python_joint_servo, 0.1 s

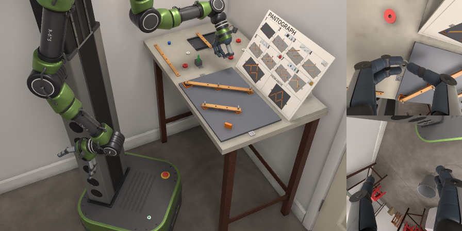R joints -14 -29 63 11 -105 14, -82 -237 718, -52 -11 -85, 85 -6 -52, 126, tips 0 -75 146, 12 74 147, -12 74 147. L joints 47 -4 91 42 -86 90, 376 427 865, 3 -3 -100, 77 -64 4, 8, tips 0 14 129, 12 -11 131, -12 -11 130. Torso joints 779. Base. Camera 608 -1019 1869, -23 69 -69, 96 29 -4
right.servo_j([-0.245, -0.499, 1.098, 0.192, -1.840, 0.247])
right.gripper.move(0.126)
right.move_thumb(0.000, -0.075, 0.146)
right.move_index(0.012, 0.074, 0.147)
right.move_middle(-0.012, 0.074, 0.147)
left.servo_j([0.829, -0.077, 1.587, 0.738, -1.493, 1.568])
left.gripper.move(0.008)
left.move_thumb(0.000, 0.014, 0.129)
left.move_index(0.012, -0.011, 0.131)
left.move_middle(-0.012, -0.011, 0.130)
torso.move(0.779)
base.move(0.000, 0.000, 0.000)

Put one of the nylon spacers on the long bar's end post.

right.servo_j([-0.249, -0.499, 1.098, 0.197, -1.840, 0.250])
left.servo_j([0.615, -0.073, 1.586, 0.732, -1.350, 1.728])
left.gripper.move(0.006)
left.move_thumb(0.000, 0.013, 0.128)
left.move_index(0.012, -0.010, 0.130)
